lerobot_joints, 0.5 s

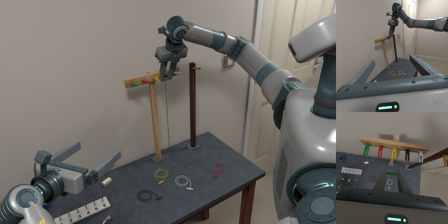R joints 107 68 -79 111 -102 110 82, 571 -501 568, 31 -31 -90, -71 -70 -1, 34. L joints 55 25 -25 89 -64 79 -48, 638 45 548, -12 -98 -16, -99 12 1, 128. Torso joints 870. Camera 257 592 1003, 24 -85 -48, -97 -25 -5
{"right_j1.pos": 106.8, "right_j2.pos": 67.9, "right_j3.pos": -78.9, "right_j4.pos": 111.0, "right_j5.pos": -101.7, "right_j6.pos": 110.4, "right_j7.pos": 82.0, "right_grip.pos": 26, "left_j1.pos": 54.6, "left_j2.pos": 25.4, "left_j3.pos": -25.1, "left_j4.pos": 88.8, "left_j5.pos": -64.4, "left_j6.pos": 79.4, "left_j7.pos": -47.6, "left_grip.pos": 100, "t1.pos": 869.8}

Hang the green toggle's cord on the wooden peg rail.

{"right_j1.pos": 108.8, "right_j2.pos": 61.1, "right_j3.pos": -84.1, "right_j4.pos": 103.5, "right_j5.pos": -100.9, "right_j6.pos": 107.5, "right_j7.pos": 81.9, "right_grip.pos": 18, "left_j1.pos": 54.6, "left_j2.pos": 25.4, "left_j3.pos": -25.1, "left_j4.pos": 88.6, "left_j5.pos": -64.4, "left_j6.pos": 79.5, "left_j7.pos": -47.9, "left_grip.pos": 100, "t1.pos": 870.6}
